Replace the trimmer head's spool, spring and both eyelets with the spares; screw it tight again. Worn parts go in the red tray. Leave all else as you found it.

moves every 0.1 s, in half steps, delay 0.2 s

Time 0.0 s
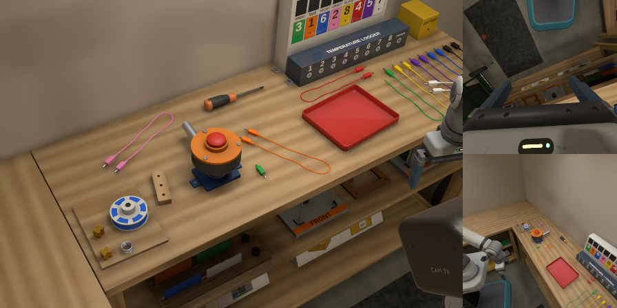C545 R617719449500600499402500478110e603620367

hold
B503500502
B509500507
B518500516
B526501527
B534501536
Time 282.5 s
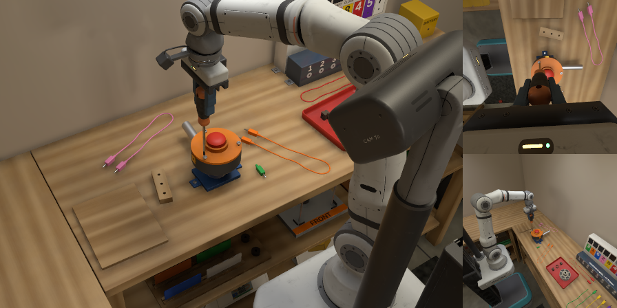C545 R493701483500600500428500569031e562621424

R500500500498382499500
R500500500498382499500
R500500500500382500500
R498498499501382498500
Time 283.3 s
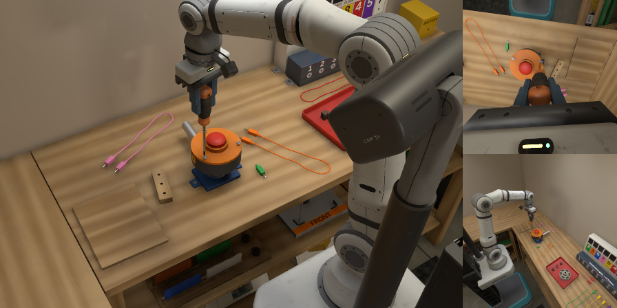C545 R493701483500600500444500417031e561622424

R500498500501382498500
R500500500500382500500
R500500500500382500500
R501500498500382500500
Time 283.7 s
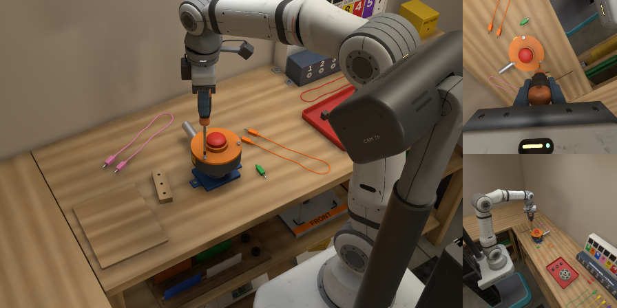C545 R493701483500600500527500404031e561621424

R501498498501382498500
R503500499501382498500
R502502501500384500500
R500504500500396500500
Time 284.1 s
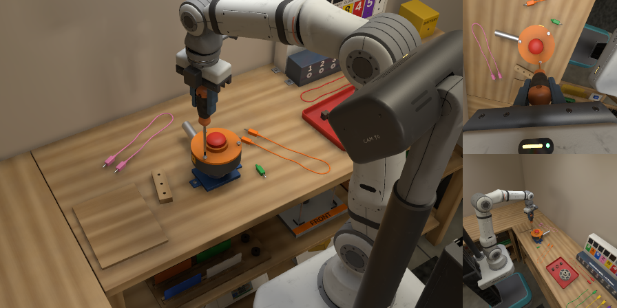C545 R493701483501600500591500458031e561621424

R500508500500436500500
R500510500500482500500
R500508500502540501500
R499506502502586501500
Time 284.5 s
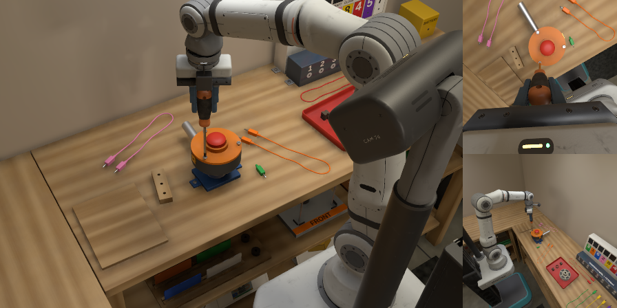C545 R493702483500600500600500505031e561621424

R499506502500610500500
R499506502499618502500
R499506502501620503500
R497506501502620501500
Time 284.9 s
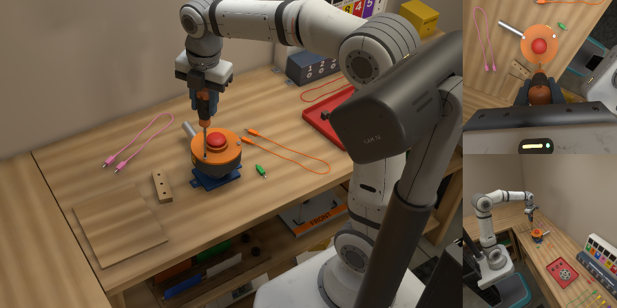C545 R493702483500600500579500439031e561622424

R497506501500620500500
R497506501499622502500
R499506502501622503500
R499506502501620503500
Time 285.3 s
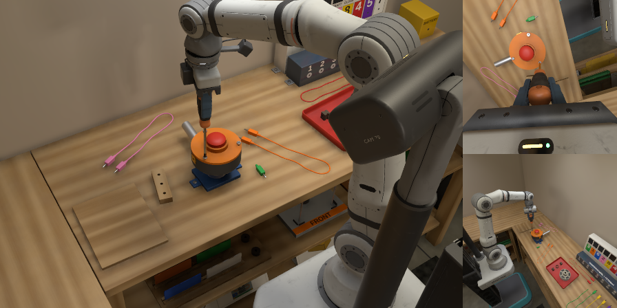C545 R493703483501600500504500400031e561622424

R499506502501620503500
R499508502501622503500
R499508502501622503500
R498508503501620503500
